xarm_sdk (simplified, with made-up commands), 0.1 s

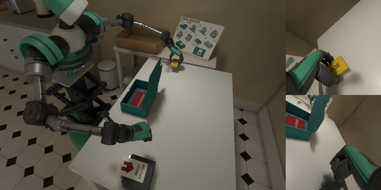R 631 -317 871, 10 14 -99, 57 80 17, 0, tips 21 44 80, 17 48 124, 6 43 74, -10 40 66, -22 39 60. L 628 446 817, 0 0 -100, -100 3 0, 51, tips 15 -13 124, 21 -79 125, 4 -78 126, -12 -78 122, -28 -74 109. Base. Camera 758 -655 1476, -25 68 -69, 94 35 1
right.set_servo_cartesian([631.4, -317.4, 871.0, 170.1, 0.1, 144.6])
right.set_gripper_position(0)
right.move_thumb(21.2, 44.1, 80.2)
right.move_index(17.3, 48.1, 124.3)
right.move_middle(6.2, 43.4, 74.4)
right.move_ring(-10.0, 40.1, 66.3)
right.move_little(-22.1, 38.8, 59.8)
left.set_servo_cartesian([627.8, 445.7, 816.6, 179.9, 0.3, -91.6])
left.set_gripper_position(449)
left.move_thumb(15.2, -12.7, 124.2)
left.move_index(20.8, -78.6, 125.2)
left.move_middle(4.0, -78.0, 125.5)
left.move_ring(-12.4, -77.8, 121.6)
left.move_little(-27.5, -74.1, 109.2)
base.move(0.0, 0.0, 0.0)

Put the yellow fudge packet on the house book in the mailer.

right.set_servo_cartesian([631.4, -317.4, 870.8, 170.1, 0.1, 144.6])
right.move_thumb(21.7, 44.7, 80.9)
right.move_index(16.5, 47.9, 124.9)
right.move_middle(6.2, 43.4, 74.3)
right.move_ring(-10.1, 40.0, 66.6)
right.move_little(-21.8, 38.6, 59.9)
left.set_servo_cartesian([611.9, 429.2, 838.1, 179.8, 0.3, -91.4])
left.set_gripper_position(317)
left.move_thumb(15.2, -19.8, 123.6)
left.move_index(20.7, -74.5, 125.2)
left.move_middle(4.1, -75.2, 124.3)
left.move_ring(-12.5, -77.7, 121.5)
left.move_little(-27.4, -73.3, 109.0)
base.move(0.0, 0.1, 0.0)
